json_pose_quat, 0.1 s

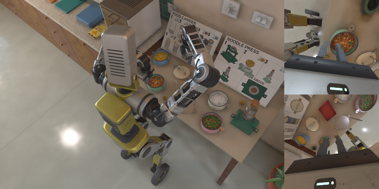R 419 -117 344, 0 0 -100, -62 -78 0, 28. L 292 113 105, 0 1 -100, 100 0 0, 28. Base. Camera -308 -586 1341, 33 44 -83, 65 -75 -14
{"right": {"position": [0.419, -0.117, 0.344], "rotation": [0.001, -0.944, 0.330, 0.002], "gripper": 0.028}, "left": {"position": [0.292, 0.113, 0.105], "rotation": [0.003, -0.706, -0.708, -0.001], "gripper": 0.028}, "base": [0.000, 0.000, 0.000]}

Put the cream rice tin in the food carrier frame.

{"right": {"position": [0.440, -0.156, 0.299], "rotation": [0.000, -0.910, 0.415, 0.000]}, "left": {"position": [0.291, 0.101, 0.083], "rotation": [0.002, -0.723, -0.691, -0.002]}}
